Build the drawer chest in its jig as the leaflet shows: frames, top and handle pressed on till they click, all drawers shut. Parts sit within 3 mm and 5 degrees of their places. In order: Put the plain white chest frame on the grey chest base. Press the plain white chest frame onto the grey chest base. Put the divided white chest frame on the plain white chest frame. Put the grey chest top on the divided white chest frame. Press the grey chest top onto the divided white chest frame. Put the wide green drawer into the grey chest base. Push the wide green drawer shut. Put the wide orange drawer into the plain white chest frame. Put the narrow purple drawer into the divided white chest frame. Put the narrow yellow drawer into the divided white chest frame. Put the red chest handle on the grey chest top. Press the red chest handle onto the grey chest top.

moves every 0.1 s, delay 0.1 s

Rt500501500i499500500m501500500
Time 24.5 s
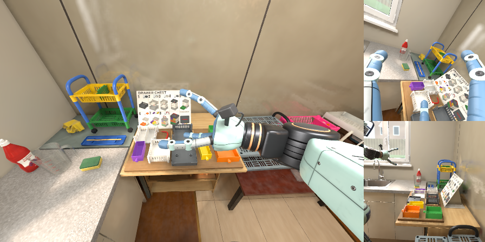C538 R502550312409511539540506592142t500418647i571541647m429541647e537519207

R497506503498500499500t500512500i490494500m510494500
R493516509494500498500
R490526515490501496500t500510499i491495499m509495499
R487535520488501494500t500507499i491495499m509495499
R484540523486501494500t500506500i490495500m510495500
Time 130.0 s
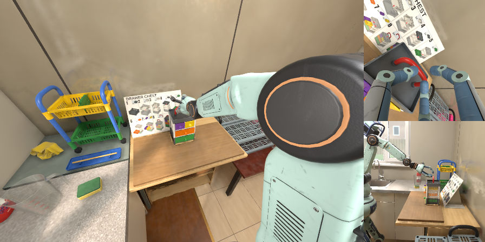C538 R504588404475552582575457550027t500479646i518510647m481511647e542516278

R496492511484499495500
R496492510485499495500
R497494508488500496500
R498498506491500497500
R499503504494499498500
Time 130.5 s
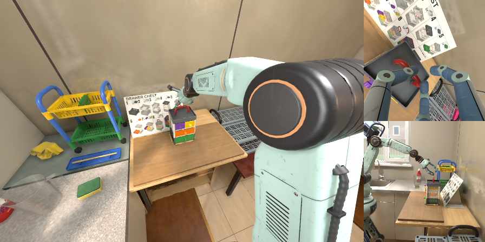C538 R502585408479571567572465560027t500479646i518510647m481511647e540519286

R500506503
R500503501499500500500
hold
hold
hold
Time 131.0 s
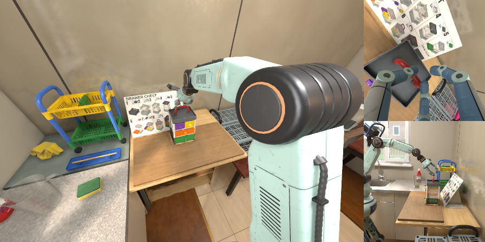C538 R502586409480574564571466562027t500479646i518510647m481511647e539520288

R500506500
R500512499
R499515499
R497514499m501500500
R497518498
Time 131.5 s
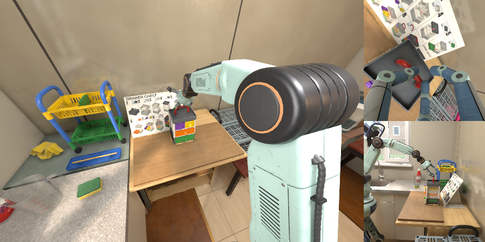C538 R501590409479573565571466561024t500483644i518510647m484514647e539521288

R498521499t500496503
R500519500t500493504m497496500
Rt500489506m494493500
R503511502t500486507m492491501
R504506504t500484508
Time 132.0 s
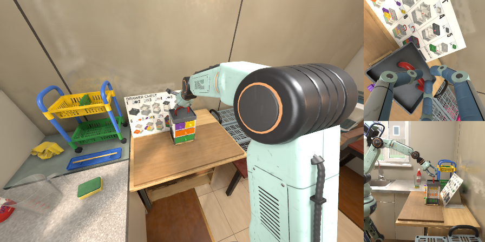C538 R500591409479573565571466561020t500486643i518510647m487514646e539521288

R504502505t500483507m491491501
R504499504498500499500t500483506m491494501
R503497503t500485505m491496502
R502495501t500488503m492499502
R501492499t500493502
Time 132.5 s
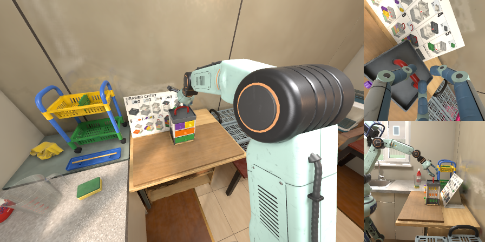C538 R502588410479574563571467562034t500469650i518510647m478506647e539521289

R500490497t500498500m495500501
R500493498t500506498m503504500
Rt500510497m505504500
R500500501t500509497m505504499
Rm503501499
